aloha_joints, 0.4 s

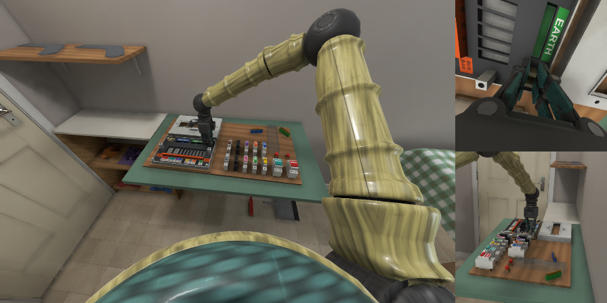R joints 119 18 43 96 -60 -55 -13, 771 -40 56, 0 -1 -100, 94 -35 1, 15. Torso joints 598. Base. Head -12 46. Camera 129 -17 628, 68 -14 -72, -21 -98 0
[2.085, 0.307, 0.752, 1.673, -1.052, -0.958, -0.219, 0.13, 0.598, 0.000, 0.000, 0.000, -0.209, 0.802]

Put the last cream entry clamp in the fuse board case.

[2.069, 0.301, 0.744, 1.665, -1.055, -0.946, -0.221, 0.00, 0.598, 0.000, 0.000, 0.000, -0.209, 0.802]
